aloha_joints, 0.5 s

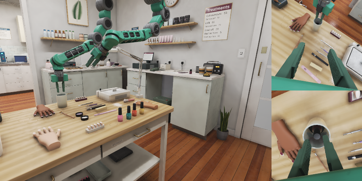R joints 11 3 22 42 22 -79 119, 435 -322 881, 0 0 -100, -95 30 0, 29. L joints -13 -41 71 52 69 -82 124, 391 -23 1099, 11 -71 -69, -99 -15 0, 56. Torso joints 614. Base. Camera 1090 760 1174, -83 -51 -24, -52 85 1
[-0.234, -0.720, 1.244, 0.913, 1.204, -1.423, 2.159, 0.54, 0.194, 0.051, 0.390, 0.727, 0.386, -1.376, 2.077, 0.28, 0.614, 0.000, 0.000, 0.000]

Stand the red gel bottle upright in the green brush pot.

[-0.235, -0.726, 1.250, 0.919, 1.203, -1.427, 2.165, 0.54, 0.200, -0.331, 0.574, 1.114, 0.401, -1.388, 2.072, 0.28, 0.612, 0.000, 0.000, 0.000]
